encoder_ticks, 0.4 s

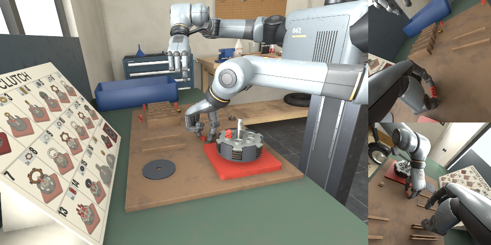R joints 72 73 -58 114 97 -59 0, 575 -115 186, 0 0 -100, 55 84 0, 12, tips 17 27 124, 25 67 125, 6 44 75, -13 40 67. L joints 52 48 -54 104 73 -58 -6, 585 35 28, 1 0 -100, -43 90 0, 15, tips 17 -24 123, 25 -68 125, 6 -44 75, -13 -40 67. Torso joints 579. Base. Camera 849 541 310, -35 -86 -38, -92 40 -6
2868,2873,1393,3339,3151,1377,2051,12,17,27,124,25,67,125,6,44,75,-13,40,67,2644,2592,1433,3226,2882,1393,1980,15,17,-24,123,25,-68,125,6,-44,75,-13,-40,67,579,0,0,2048

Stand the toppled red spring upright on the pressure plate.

2868,2873,1393,3339,3151,1377,2051,12,17,26,124,25,67,125,6,44,75,-13,40,67,2645,2592,1433,3225,2881,1393,1980,8,17,-29,123,25,-63,125,6,-44,76,-13,-40,67,579,0,0,2048
